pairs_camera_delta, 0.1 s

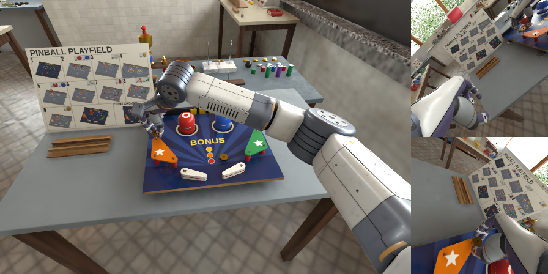R -155 -16 623, 0 72 69, -79 -43 44, 17, tips 16 30 124, 24 61 126, 6 62 125, -10 43 56, -22 42 51. L -480 101 360, 0 72 69, 2 69 -72, 18, tips 15 -24 124, 15 -70 125, 6 -44 74, -10 -40 66, -21 -39 59. Base. Head -7 44. Camera 1329, 0 -72 -69

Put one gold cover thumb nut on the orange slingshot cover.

R: position x=+0 y=-1 z=+1 rotation rx=-1.0 ry=-0.7 rz=+0.7 grip=-15 thumb thumb_x=+3 thumb_y=+22 thumb_z=-7 index index_x=-2 index_y=-14 index_z=-5 middle middle_x=+0 middle_y=-6 middle_z=-3 ring ring_x=+0 ring_y=-1 ring_z=+1 little little_x=+0 little_y=+0 little_z=+0 | L: position x=+0 y=+0 z=+0 grip=-1 thumb thumb_x=+0 thumb_y=+0 thumb_z=+0 index index_x=-1 index_y=+0 index_z=+0 middle middle_x=+0 middle_y=+0 middle_z=+0 ring ring_x=+0 ring_y=+0 ring_z=+0 little little_x=+1 little_y=+0 little_z=-1 | head pan=-0.1 tilt=+0.0
